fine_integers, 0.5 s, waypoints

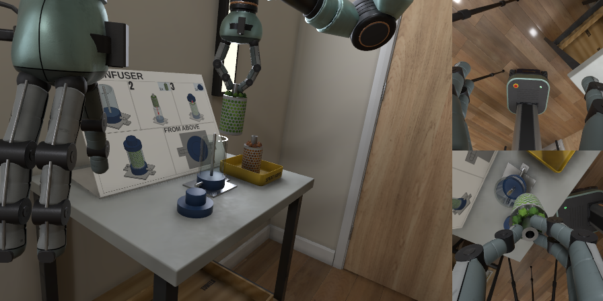R 427 -402 262, 0 0 -100, -98 18 0, 8, tips 0 -13 145, 12 11 146, -12 13 147. L 622 30 188, 0 0 -100, 0 -100 0, 126, tips 0 75 145, 12 -74 147, -12 -74 147. Base. Camera 534 277 297, -14 -95 -27, -99 12 9
42679,-40226,26211,20156,-24092,26,765,0,-1296,14485,1151,1085,14609,-1151,1274,14671,62190,3027,18783,-31393,-10,36,12610,0,7515,14544,1151,-7409,14653,-1152,-7409,14653,0,0,0

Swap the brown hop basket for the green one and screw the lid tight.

46098,-43446,26157,18815,-25143,-94,0,0,104,13863,1151,134,14221,-1152,20,14160,62251,3019,18734,-31393,-12,28,12610,0,7516,14543,1152,-7410,14652,-1152,-7410,14652,9,4,0
